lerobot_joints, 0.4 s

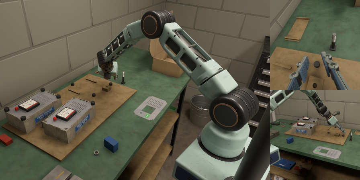R joints 4 57 5 78 106 -36 108, 746 -165 69, 44 -53 -72, -77 -64 -1, 38. Torso joints 398. Base. Camera -85 584 691, 55 -64 -53, -74 -67 5
{"j1.pos": 4.4, "j2.pos": 56.7, "j3.pos": 4.7, "j4.pos": 78.1, "j5.pos": 105.9, "j6.pos": -36.0, "j7.pos": 107.5, "grip.pos": 27, "t1.pos": 398.0, "forward.pos": 0.0, "left.pos": 0.0, "turn_left.pos": 0.0}

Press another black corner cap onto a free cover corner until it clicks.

{"j1.pos": 3.7, "j2.pos": 59.8, "j3.pos": 3.5, "j4.pos": 77.0, "j5.pos": 103.7, "j6.pos": -34.5, "j7.pos": 110.4, "grip.pos": 27, "t1.pos": 398.0, "forward.pos": 0.0, "left.pos": 0.0, "turn_left.pos": 0.0}
